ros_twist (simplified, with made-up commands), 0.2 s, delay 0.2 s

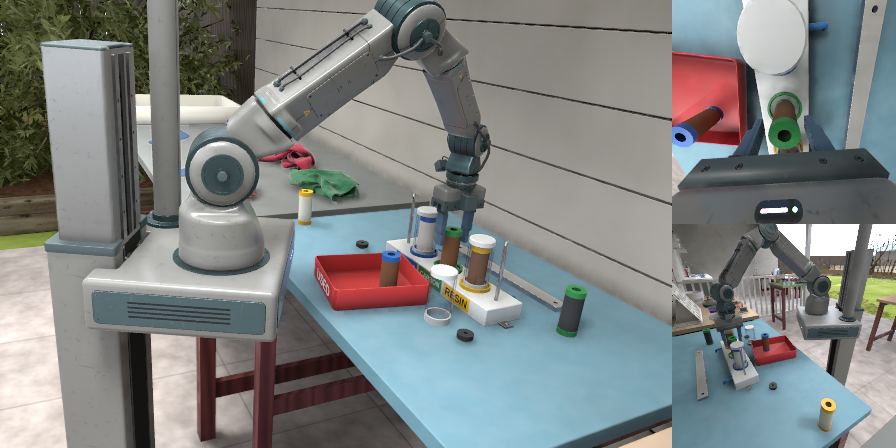R 518 284 114, -1 0 -100, 89 46 -1, 57. Base. Camera 240 -913 557, 1 94 -34, 100 1 7

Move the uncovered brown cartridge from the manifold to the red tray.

twist: {linear: {x: 0.000, y: -0.003, z: 0.000}, angular: {x: 0.00, y: 0.00, z: 0.00}}
gripper: {position: 0.031}
cmd_vel: {linear: {x: 0.000, y: 0.000}, angular: {z: 0.00}}
